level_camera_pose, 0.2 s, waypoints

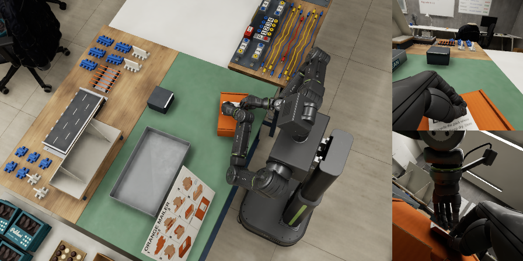R 106 1757 938, -77 64 5, -63 -76 14, 0, tips 14 31 104, 17 41 105, 3 42 103, -11 39 103, -24 40 92. L 36 1744 959, 10 70 71, 99 0 -14, 0, tips 12 -33 105, 17 -41 105, 3 -41 105, -10 -42 102, -23 -44 92. Base. Camera 1853, -7 91 42, 100 8 0
R527939484423564505437424514000t500500500i500500500m500500500r500500500l500500500 L509936490510570571599500486000t500500500i500500500m500500500r500500500l500500500 B500500500

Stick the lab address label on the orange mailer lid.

R526939484424564505437424514000t500508498i500497499m500501501r501495498 L509939491510570571599500486000t501495499i500501500m500501500
